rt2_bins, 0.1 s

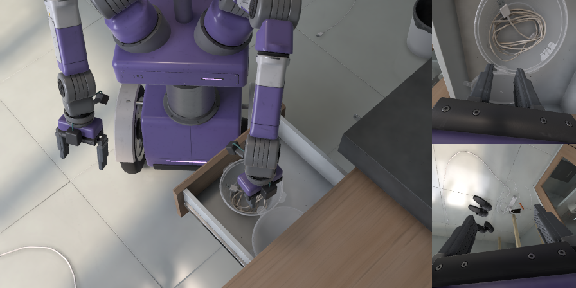R 446 -212 142, 33 -9 -94, 26 97 0, 94. L 524 227 121, 1 1 -100, -59 81 0, 36. Camera 1111 191 1410, -49 -5 -87, -6 100 -3

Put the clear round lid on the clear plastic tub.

0 128 128 128 128 128 128 0 130 128 122 126 129 134 169
